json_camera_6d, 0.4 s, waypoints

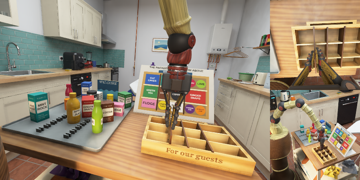R 130 118 470, -6 97 22, 97 11 -21, 4. Base. Camera 288, 7 -97 -22
{"arm": {"position": [0.130, 0.118, 0.470], "rotation": [0.226, -0.205, 0.952, 0.972, 0.105, -0.208], "gripper": 0.004}, "base": [0.000, 0.000, 0.000]}

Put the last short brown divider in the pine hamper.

{"arm": {"position": [0.130, 0.121, 0.471], "rotation": [0.226, -0.204, 0.953, 0.973, 0.104, -0.208], "gripper": 0.000}, "base": [0.000, 0.000, 0.000]}
